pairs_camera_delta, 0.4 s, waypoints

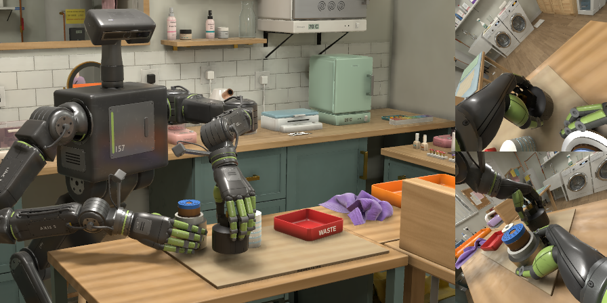R -94 188 1793, 73 24 64, 64 8 -76, 75, tips 21 4 125, 22 97 127, 6 92 125, -12 91 122, -28 93 108. L 1 172 1697, -1 98 21, -39 -19 90, 73, tips 14 -3 125, 21 -91 125, 4 -92 125, -13 -88 122, -27 -86 110. Base. Camera 600, 0 -98 -21

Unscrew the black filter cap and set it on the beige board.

R: position x=+0 y=+8 z=+1 rotation rx=+0.3 ry=-0.2 rz=+0.9 grip=-15 thumb thumb_x=-6 thumb_y=+48 thumb_z=-11 index index_x=-1 index_y=-23 index_z=+2 middle middle_x=-1 middle_y=-16 middle_z=-2 ring ring_x=+0 ring_y=-6 ring_z=+0 little little_x=+0 little_y=+0 little_z=+0 | L: position x=+2 y=+29 z=+4 rotation rx=-0.3 ry=+2.7 rz=+0.5 grip=-15 thumb thumb_x=+1 thumb_y=-36 thumb_z=-5 index index_x=-1 index_y=+20 index_z=-1 middle middle_x=+0 middle_y=+12 middle_z=-1 ring ring_x=+1 ring_y=+6 ring_z=+0 little little_x=-1 little_y=-3 little_z=-1 | base forward=+0 left=+0 turn_left=+0.0
